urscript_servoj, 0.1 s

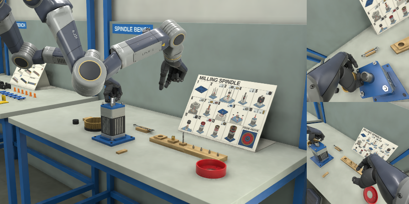R joints 77 40 -55 88 68 -84 -21, 465 -350 1153, -8 33 -94, 96 26 1, 12, tips 15 28 125, 15 66 125, 6 44 74, -10 40 66, -21 39 60. L joints 16 39 -76 73 2 -70 71, 540 35 1011, 1 0 -100, -99 -17 -1, 9, tips 18 -30 106, 18 -64 108, 6 -44 74, -10 -40 66, -22 -39 59. Torso joints 843. Base. Camera -478 -1222 1382, 70 68 -22, 70 -71 1
servoj([1.3497, 0.6970, -0.9681, 1.5362, 1.1816, -1.4681, -0.3612]) # right
rq_move(224) # right
set_thumb([0.015, 0.028, 0.125]) # right
set_index([0.015, 0.066, 0.125]) # right
set_middle([0.006, 0.044, 0.074]) # right
set_ring([-0.010, 0.040, 0.066]) # right
set_little([-0.021, 0.039, 0.060]) # right
servoj([0.2785, 0.6732, -1.3323, 1.2825, 0.0363, -1.2206, 1.2370]) # left
rq_move(232) # left
set_thumb([0.018, -0.030, 0.106]) # left
set_index([0.018, -0.064, 0.108]) # left
set_middle([0.006, -0.044, 0.074]) # left
set_ring([-0.010, -0.040, 0.066]) # left
set_little([-0.022, -0.039, 0.059]) # left
set_torso([0.843])
set_base([0.000, 0.000, 0.0000])

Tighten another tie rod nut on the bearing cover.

rq_move(226) # right
set_middle([0.006, 0.044, 0.075]) # right
set_little([-0.021, 0.039, 0.059]) # right
servoj([0.2888, 0.7058, -1.3816, 1.2832, 0.0717, -1.2204, 1.2681]) # left
rq_move(233) # left
set_thumb([0.018, -0.031, 0.106]) # left
set_middle([0.006, -0.044, 0.075]) # left
set_ring([-0.010, -0.041, 0.066]) # left
set_little([-0.021, -0.039, 0.058]) # left
